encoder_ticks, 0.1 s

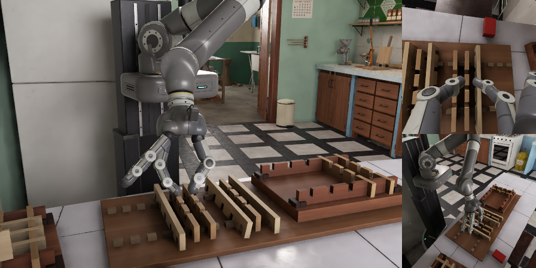R joints -40 59 -66 134 102 51 -16, 525 -170 99, 40 -19 -89, -27 -96 8, 16, tips 0 -21 175, 30 124 158, 0 18 178, -30 124 157. Torso joints 862. Base. Camera 1189 -522 415, -83 50 -26, 51 86 0
1590,2725,1300,3577,3210,2626,1862,16,0,-21,175,30,124,158,0,18,178,-30,124,157,862,0,0,2048

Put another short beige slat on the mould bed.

1601,2756,1324,3571,3251,2638,1840,16,0,-21,175,30,125,157,0,18,178,-30,124,157,862,0,0,2048
